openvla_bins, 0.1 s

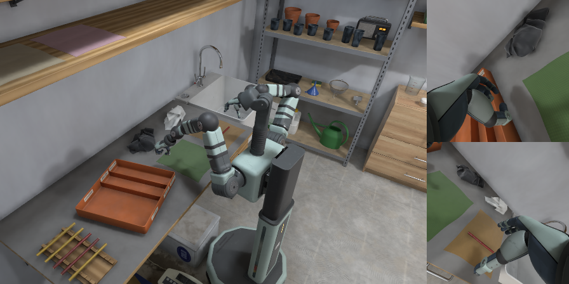R 109 -165 1715, -4 79 62, -77 -42 48, 81, tips 13 -10 103, 18 89 104, 3 90 105, -11 90 102. L -279 70 1636, -3 79 61, 98 14 -14, 14, tips 14 -20 90, 15 -57 91, 5 -36 62, -8 -34 55. Base. Camera 2039, 3 -78 -62

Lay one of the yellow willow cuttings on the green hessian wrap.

128 128 128 128 128 128 255 128 128 128 128 128 128 128 128 128 128 128 128 127 129 127 128 128 128 44 128 128 128 128 128 128 128 128 128 128 128 128 128 128 128
